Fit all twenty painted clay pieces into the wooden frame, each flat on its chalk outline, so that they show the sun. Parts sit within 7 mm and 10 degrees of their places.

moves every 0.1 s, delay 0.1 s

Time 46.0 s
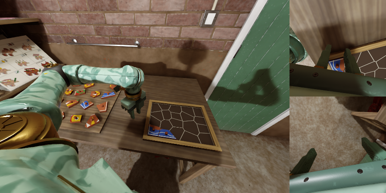C543 R617577233500600500453500588110e619540163 L485602328500600500571500570032e409548330 E537542

L454499517500518500500
L453499514501518500500
L452500510501519500500
L451500506500519500500
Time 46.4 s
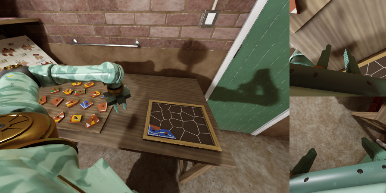C543 R617577233500600500453500588110e619540163 L465602335501600500588499548032e391542315 E537542

L451499503500519500500
L451499500501519501500
L451500497501519501500
L452500494500519500500
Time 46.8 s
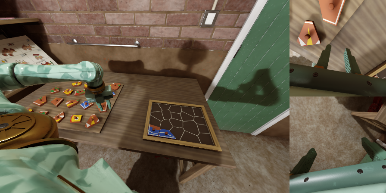C543 R617577233500600500453500588110e619540163 L446602337500600500597500525032e382536302 E537542

L452500493500519500500e483492455
L452499493501519500500e486497455
L452500493500519500500e490499460
L452501493500519501500e493501464
